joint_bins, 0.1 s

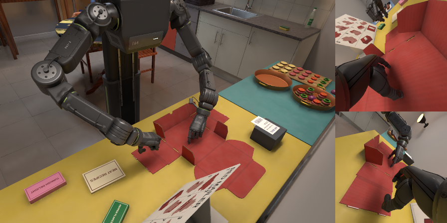R joints 41 59 -65 88 114 -49 -76, 462 -235 70, 2 16 -99, 20 97 16, 23, tips 14 15 91, 13 65 92, 5 37 63, -8 34 56, -18 33 50. L joints 33 20 -55 82 54 -54 -29, 484 3 13, 0 1 -100, -36 93 0, 46, tips 12 0 104, 12 -81 104, 5 -37 63, -8 -34 56, -18 -33 50. Torso joints 806. Base. Camera 915 -619 718, -56 57 -61, 66 74 8

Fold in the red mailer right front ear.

126 125 129 121 128 127 125 72 128 128 128 128 128 128 128 128 128 128 128 128 128 128 128 128 128 128 128 128 128 128 96 128 128 128 128 128 128 128 128 128 128 128 128 128 128 128 128 128 128 128
